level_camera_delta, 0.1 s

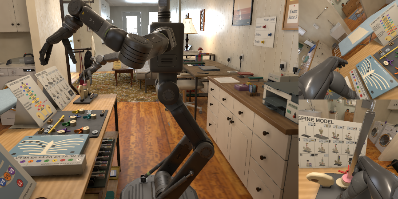R -515 391 1907, -17 89 -43, -93 0 36, 71, tips 15 -12 123, 15 106 123, 6 43 74, -10 41 66, -21 39 60. L -367 118 1013, 1 100 -2, 100 -1 4, 96, tips 15 12 123, 21 -106 124, 4 -106 125, -13 -107 122, -28 -104 102. Base. Camera 1297, 0 27 96, 100 2 0

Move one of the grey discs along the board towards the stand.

R501476501500500500498t500504501i500496501m500500499r500500500l500500500 L500500500 B500500500
